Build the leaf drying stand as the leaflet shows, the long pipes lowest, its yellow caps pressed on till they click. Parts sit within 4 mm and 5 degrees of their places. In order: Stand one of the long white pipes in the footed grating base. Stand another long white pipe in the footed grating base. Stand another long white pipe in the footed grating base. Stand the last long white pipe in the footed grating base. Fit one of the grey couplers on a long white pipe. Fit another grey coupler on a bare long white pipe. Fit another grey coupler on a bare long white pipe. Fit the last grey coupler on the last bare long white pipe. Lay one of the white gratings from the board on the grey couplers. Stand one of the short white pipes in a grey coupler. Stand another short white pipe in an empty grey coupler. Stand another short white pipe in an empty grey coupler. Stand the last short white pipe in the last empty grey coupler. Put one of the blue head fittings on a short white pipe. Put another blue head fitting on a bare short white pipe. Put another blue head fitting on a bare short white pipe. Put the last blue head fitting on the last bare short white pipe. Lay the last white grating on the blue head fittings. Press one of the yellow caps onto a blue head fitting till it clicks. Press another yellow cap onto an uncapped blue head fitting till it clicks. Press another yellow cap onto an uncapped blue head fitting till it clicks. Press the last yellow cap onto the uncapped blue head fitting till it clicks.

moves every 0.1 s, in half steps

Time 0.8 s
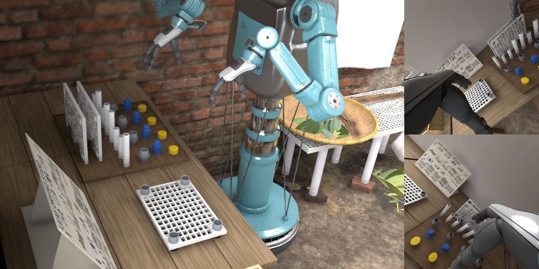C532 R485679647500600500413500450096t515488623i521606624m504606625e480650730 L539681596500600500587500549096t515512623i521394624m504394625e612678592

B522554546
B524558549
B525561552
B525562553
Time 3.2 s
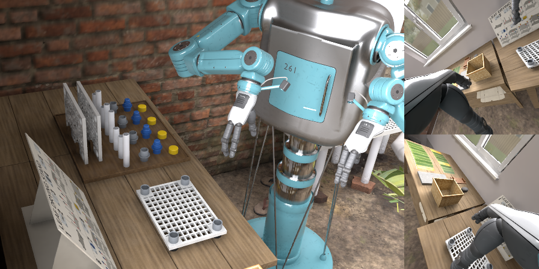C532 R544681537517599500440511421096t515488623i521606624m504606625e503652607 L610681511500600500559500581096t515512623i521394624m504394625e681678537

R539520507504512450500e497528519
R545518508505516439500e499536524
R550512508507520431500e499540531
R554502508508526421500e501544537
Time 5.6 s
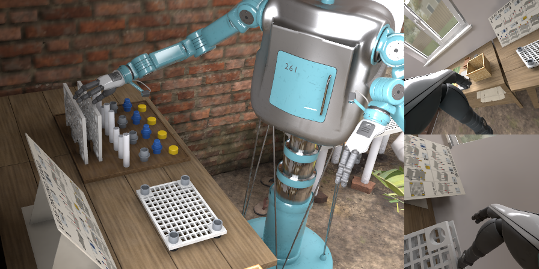C532 R423704625435575492450450429096t510494624i521606624m504606625e515674696 L611681511500600500559500581096t515512623i521394624m504394625e681678537

R447538712488580437500t512487498
R465498681485572451500t503496499e504458543
R488480652486566459500e500454538
R499474626486558463500e495452531
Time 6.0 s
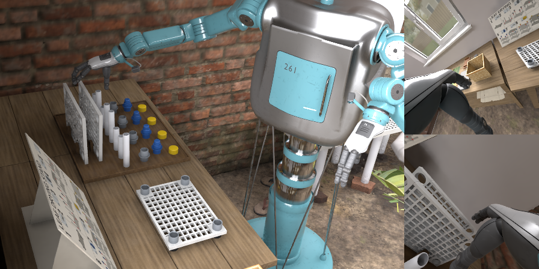C532 R418705663466594507409470471096t516487623i521606624m504606625e517664706 L610681511500600500559500581096t515512623i521394624m504394625e681678537

R506472600486552466500e493452526
R511470578488544471500e490456519
R514468559491538475500t500501500e490462515
R515470544492532477500e489464512
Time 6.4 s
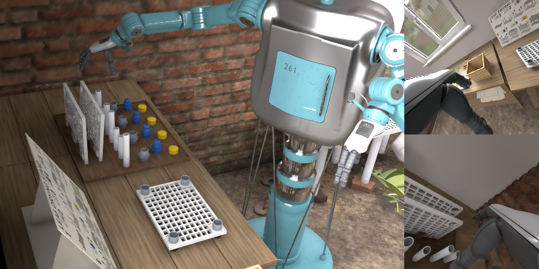C532 R422699678489599504401489503096t516488623i521606624m504606625e515655711 L610681511500600500559500581096t515512623i521394624m504394625e681678537

R513474532491526482500e491468509
R511478522494522486500e493476505
R510482515497516489500e494482503
R509488509498510492500e496488503
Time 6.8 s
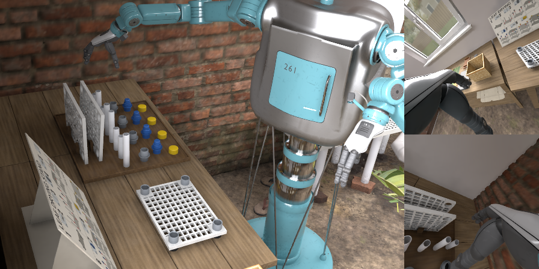C532 R425695682499600501402499518096t516488623i521606624m504606625e514650713 L610681511500600500559500581096t515512623i521394624m504394625e681678537

Re499492502
hold
R499500502500500500500
hold
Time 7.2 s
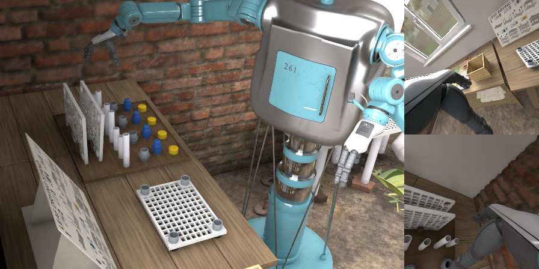C532 R425694683500600500402500519096t516488623i521606624m504606625e514649713 L610681511500600500559500581096t515512623i521394624m504394625e681678537

hold
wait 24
R498492499t500510501i500495501m500495500
R496482498t500516501i500490501m500489500
R488476493496498503500t499516501i500488501m500488500
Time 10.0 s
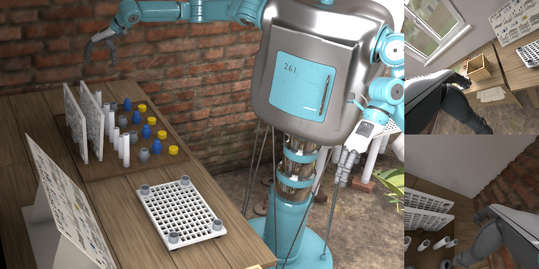C532 R424692682500600500402500519082t516500624i521597626m504598625e513649713 L610681511500600500559500581096t515512623i521394624m504394625e681678537

R475476491492496507500t499514500i500488500m500488500
R467492489485492512500t500514500i500489500m500488500
R467512489479488514500t500513500i500489500m500488500
R475534491478488516500t500506500i500489500m500488500
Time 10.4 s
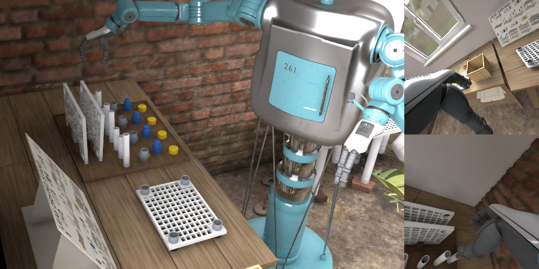C532 R418691680492599488401493513051t515516624i521583626m504583625e513650712 L610681511500600500559500581096t515512623i521394624m504394625e681678537

R485550494484492514500t500503500i500490500m500489500
R498560499495498504500t500502500i500495500m500495500
R507562499510506494500t500501500m500499500e494502494
R513562500519512485500t501511498i500492498m500497499e478488491
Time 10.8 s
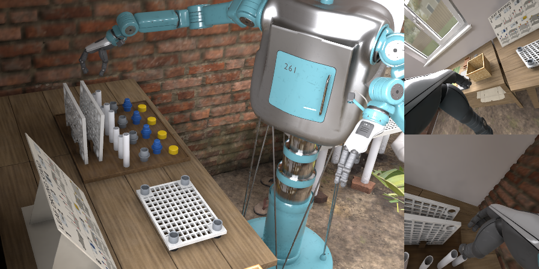C532 R418704679491599488401493513042t515519624i521576626m504576625e514654711 L610681511500600500559500581096t515512623i521394624m504394625e681678537

R515556501523514483500t500501500i500498500m500499500
R513556505519510485500t500508499i500494499m500496499
R511554506511506492500t500496501i500503501m500500501
R507544504
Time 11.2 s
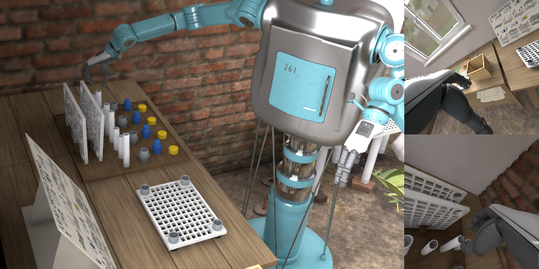C532 R420716680500600499402500519035t515523624i521572625m504574625e509653708 L610681511500600500559500581096t515512623i521394624m504394625e681678536

R502528501t500495501
R500514500501500498500
hold
hold
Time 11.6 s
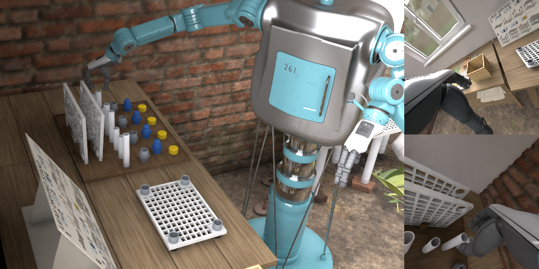C532 R421718680500600500402500519040t515520625i521574626m504574626e509654707 L610681511500600500559500581096t515512623i521394624m504394625e681678536

hold
hold
hold
R501500503
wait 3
R497514496t500506500i500494500m500494500
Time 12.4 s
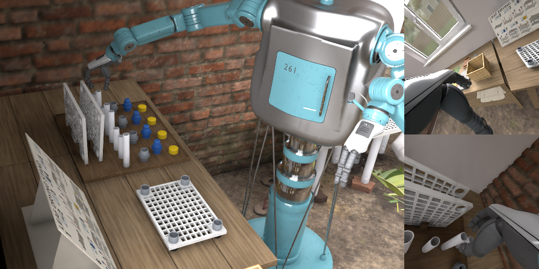C532 R421718681500600500402500519040t515520625i521574626m504574626e509654707 L610681511500600500559500581096t515512623i521394624m504394625e681678536

R497530496
R499548497t500506500i500494500m500494500
R501560498t500505500i500494500m500494500
R500554500t500505500i500494500m500494500
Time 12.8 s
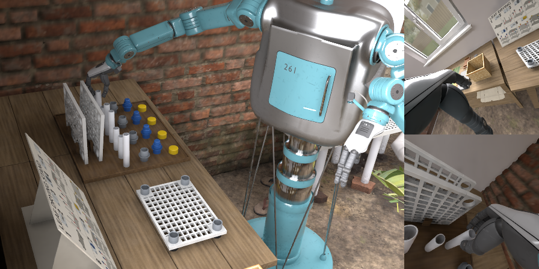C532 R420728680501600500402501519025t515527625i521567626m504567626e508657704 L610681511500600500559500581096t515512623i521394624m504394625e681678536

R500540500t500505500i500494500m500494500
R500522500t500505500i500494500m500494500
Rt499500500i500498500m500494500
Ri500499499m500494499
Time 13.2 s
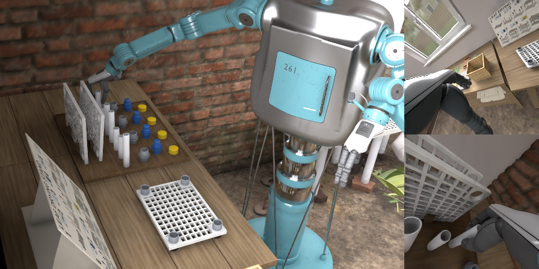C532 R420733680500600500402500519016t515529625i521562626m504559626e508660702 L610681511500600500559500581096t515512623i521394624m504394625e681678536

Rt500504499i500496499m500498499
Rt501510498i500494499
hold
Rm500499499
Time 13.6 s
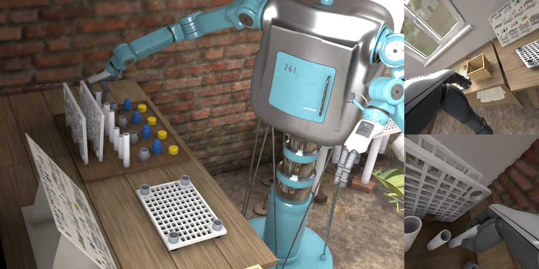C532 R420733680500600500402500519014t515530625i521561626m504559626e508660702 L610681511500600500559500581096t515512623i521394624m504394625e681678536

R500494500i499494498m500498499
R500480500e500484509
R500454500e500470518
R501426498500496500500
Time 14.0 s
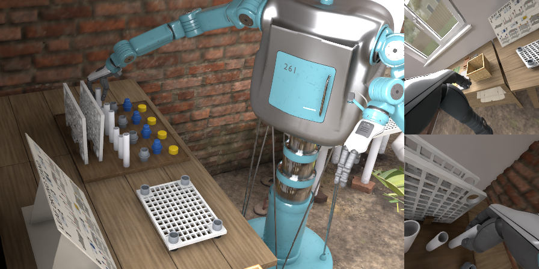C532 R420728680500600500402500519014t515530625i521561626m504558626e508657704 L610681511500600500559500581096t515512623i521394624m504394625e681678537

R506402485499490502500i500493498
R516388465498486504500t501509498
R530394443496484507500t501510497m500498499
R540408424495482509500
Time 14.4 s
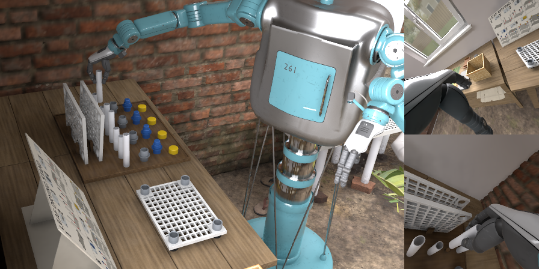C532 R424707673497600498401497510014t515531625i521561626m504558625e512651710 L610681511500600500559500581096t515512623i521394624m504394625e681678537

R547426407492482511500
R553444395489480512500i499492498e509504505
R557458388488480514500e503506499
R558470386487478516500e498508495
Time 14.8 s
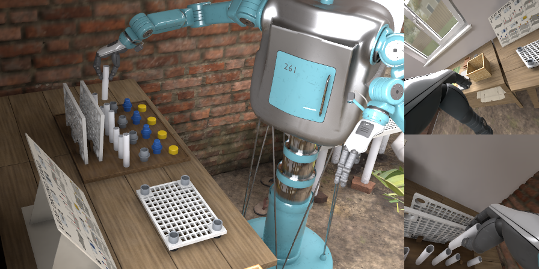C532 R434694652488599491401487497014t515531624i521561626m504559625e514653711 L610681511500600500559500581096t515512623i521394624m504394625e681678537

R559478384485478515500e492510489
R559484384485476512500e485508485
R559490384485474510500e477504479
R559492384485474510500e468498474
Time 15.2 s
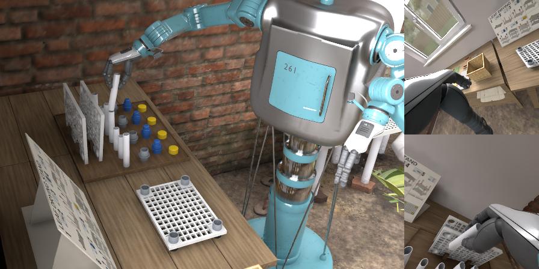C532 R446690627480596478405476482014t515531624i521561626m504558625e510654708 L610681511500600500559500581096t515512623i521394624m504394625e681678537

R559494384487472507500e457488466
R558498381489470503500e443474454
R554500389495470502500e439468445
R546504404498474499500e453492443
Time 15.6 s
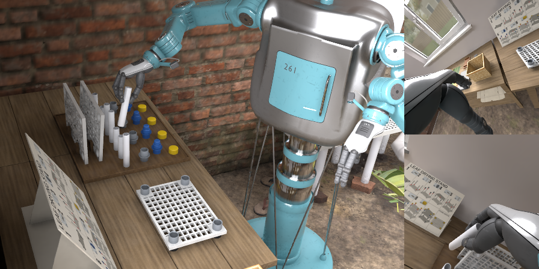C532 R458689602482593468411471464014t515531624i521561626m504558625e499649699 L610681511500600500559500581096t515512623i521394624m504394625e681678537

R541504413501476498500e477542440
R544506404504472497500e488572424
R551508391506468497500
R555506384511466497500
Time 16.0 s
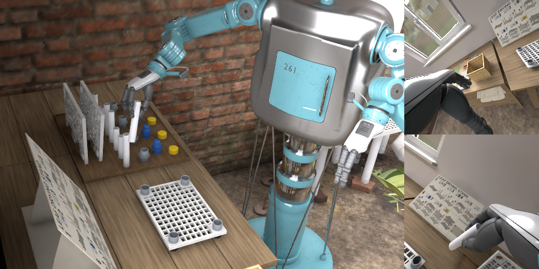C532 R468691581490594468420474447014t515531624i521561626m504558625e495661683 L610681511500600500559500581096t515512623i521394624m504394625e681678536

R556508381515466497500
R557508379517464498500
R558510377517464498500
R557512379519466499500
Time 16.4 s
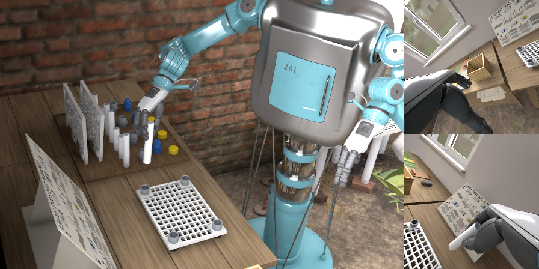C532 R480693556499598479436483425013t514531624i521561627m504558625e494670655 L610681511500600500559500581096t515512623i521394624m504394625e681678536

R557516379521466500500
R556524381520468501500
R556534385517470502500
R553550392512474502500
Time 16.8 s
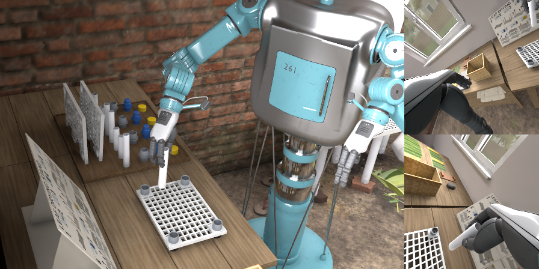C532 R492698531502600494456496410013t514531624i521561627m504558625e499668626 L610681511500600500559500581096t515512623i521394624m504394625e681678537

R548566401508476502500
R537580422506480501500
R524588450502484501500e539496453
R511578474e524502476
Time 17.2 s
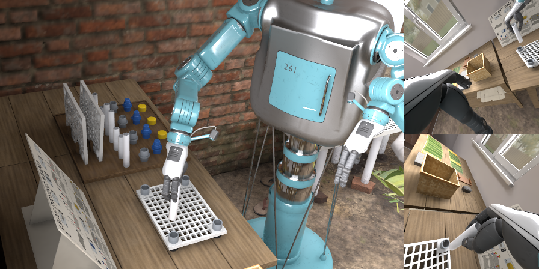C532 R500713514501600501471501404013t514531624i521561627m504558625e509666610 L610681511500600500559500581096t515512623i521394624m504394625e681678537

R502554492497498501500
R500530500t502509498i500491497m500499500
R499512502
hold
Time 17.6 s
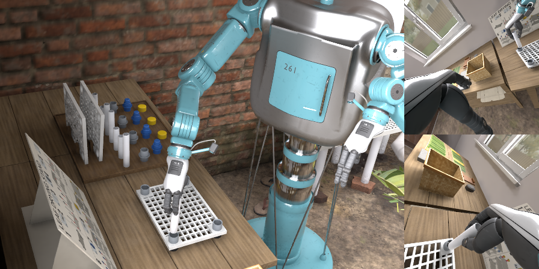C532 R501721513500600500472500404013t514531625i522560626m504558625e512667608 L610681511500600500559500581096t515512623i521394624m504394625e681678537

hold
hold
R497504501497500496500
R495506502491500491500
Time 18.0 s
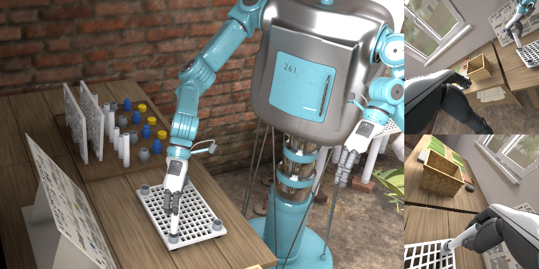C532 R500721513502600498472499404013t514531625i522560626m504557625e511667609 L610681511500600500559500581096t515512623i521394624m504394625e681678537

R495510502491500491500
R496510500
R500512500
R501512498
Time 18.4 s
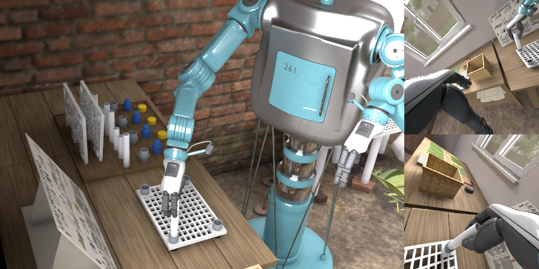C532 R500723513505600495472497404013t514531625i522560626m504557625e511669610 L610681511500600500559500581096t515512623i521394624m504394625e681678537

R500512500
R500510500t503509498m500501500
R500512500
R500512500m500498499
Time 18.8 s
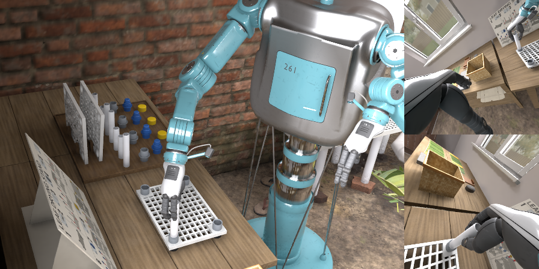C532 R500726513505600495472497404013t515531625i522561626m504558625e512669610 L610681511500600500559500581096t515512623i521394624m504394625e681678537

R500512500
R500512500
R500512500
R500510500
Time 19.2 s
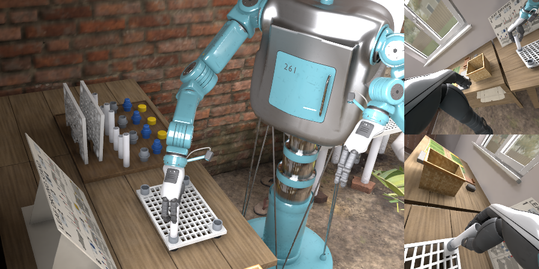C532 R500728513505600495472497404013t515531625i522560626m504557625e513669609 L610681511500600500559500581096t515512623i521394624m504394625e681678537

R500508500
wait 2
R499504502t502506499i499494498
Rt500501500i500499500m500499500
R501502503t500499500i500501500m500501500
Rt500499500i500501500m500502500
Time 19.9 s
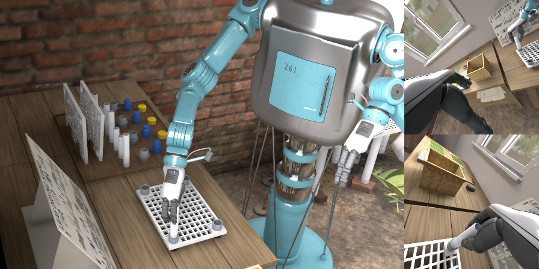C532 R500728513505600495472497404015t515529625i522561627m504557625e513670609 L610681511500600500559500581096t515512623i521394624m504394625e681678537

R499500502t500498500i500502500m500503500
R500496500t500498500i500503500m500503500
R500484500t500494499i500508499m500509500
R500468500t500490499i500511499m500514500
